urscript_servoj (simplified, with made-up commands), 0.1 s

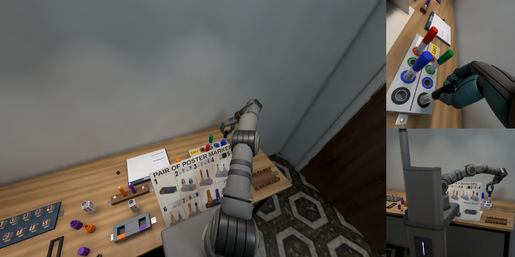R joints 37 68 -19 39 -127 -90 64, 509 -284 138, 1 1 -100, 47 88 1, 12, tips 13 27 104, 20 52 105, 4 52 105. Torso joints 586. Base. Camera 16 127 762, 67 -27 -69, -38 -93 0
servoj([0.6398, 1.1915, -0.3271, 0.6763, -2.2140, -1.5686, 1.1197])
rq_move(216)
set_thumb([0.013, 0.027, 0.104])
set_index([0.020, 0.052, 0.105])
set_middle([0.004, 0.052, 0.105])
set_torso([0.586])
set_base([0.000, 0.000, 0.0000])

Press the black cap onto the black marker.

servoj([0.6402, 1.2141, -0.3271, 0.6725, -2.2106, -1.5532, 1.1092])
rq_move(253)
set_thumb([0.015, 0.045, 0.098])
set_index([0.019, 0.042, 0.101])
set_middle([0.004, 0.044, 0.102])
